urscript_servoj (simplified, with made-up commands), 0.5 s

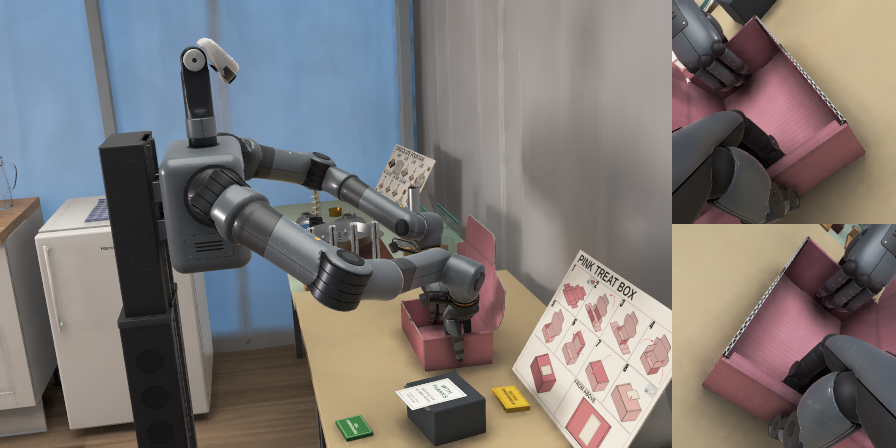R joints 46 51 -62 93 81 -57 -41, 559 -149 811, 3 -20 -98, 12 97 -19, 4, tips 16 34 123, 24 53 123, 6 56 122, -14 59 120. L joints 61 45 -78 89 87 -50 -38, 566 77 814, 4 21 -98, -4 98 20, 4, tips 17 -38 123, 24 -58 124, 6 -59 125, -14 -59 121. Torso joints 682. Base. Camera 122 -1598 1562, 12 95 -28, 99 -14 -6
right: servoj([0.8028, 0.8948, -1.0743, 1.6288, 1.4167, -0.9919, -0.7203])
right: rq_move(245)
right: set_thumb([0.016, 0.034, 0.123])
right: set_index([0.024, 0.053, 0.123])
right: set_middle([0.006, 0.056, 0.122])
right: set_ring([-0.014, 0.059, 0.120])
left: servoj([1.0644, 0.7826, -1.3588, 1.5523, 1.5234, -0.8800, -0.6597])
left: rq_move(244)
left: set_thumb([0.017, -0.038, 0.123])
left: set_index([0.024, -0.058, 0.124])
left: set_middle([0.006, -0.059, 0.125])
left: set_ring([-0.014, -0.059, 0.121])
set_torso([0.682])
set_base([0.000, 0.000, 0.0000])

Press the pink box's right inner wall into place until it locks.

right: servoj([0.7991, 0.8778, -1.0840, 1.5965, 1.4207, -0.9890, -0.7390])
right: rq_move(255)
right: set_thumb([0.021, 0.065, 0.109])
right: set_index([0.023, 0.038, 0.116])
right: set_middle([0.006, 0.052, 0.121])
right: set_ring([-0.014, 0.058, 0.120])
left: servoj([1.0705, 0.7820, -1.3559, 1.5507, 1.5272, -0.8890, -0.6553])
left: rq_move(228)
left: set_thumb([0.016, -0.034, 0.123])
left: set_index([0.024, -0.060, 0.124])
left: set_middle([0.006, -0.061, 0.125])
left: set_ring([-0.014, -0.063, 0.121])
set_torso([0.681])
set_base([0.000, 0.000, -0.0003])
